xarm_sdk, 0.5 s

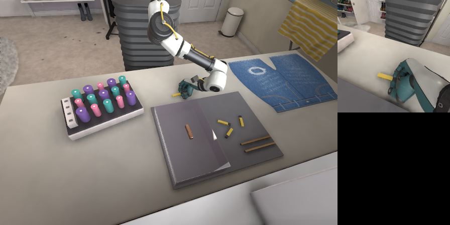R 125 -529 -4, -46 -10 -88, -21 98 0, 2, tips 18 33 105, 19 57 107, 6 43 73, -10 40 65, -22 39 59. Base. Camera -43 -1075 621, 12 56 -82, 99 -11 8
arm.set_servo_cartesian([125.5, -529.3, -4.1, -179.9, -28.2, -167.7])
arm.set_gripper_position(21)
arm.move_thumb(17.7, 33.0, 105.5)
arm.move_index(18.7, 57.3, 107.2)
arm.move_middle(6.3, 43.3, 73.5)
arm.move_ring(-9.9, 40.2, 65.2)
arm.move_little(-21.6, 39.3, 59.0)
base.move(0.0, 0.0, 0.0)

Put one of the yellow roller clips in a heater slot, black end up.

arm.set_servo_cartesian([168.0, -528.0, 43.2, -178.6, -19.5, -170.0])
arm.set_gripper_position(0)
arm.move_thumb(17.9, 37.1, 104.0)
arm.move_index(19.1, 52.7, 105.0)
arm.move_middle(6.3, 43.3, 68.3)
arm.move_ring(-9.8, 40.2, 59.6)
arm.move_little(-20.0, 39.3, 54.9)
base.move(0.0, -0.1, 0.0)
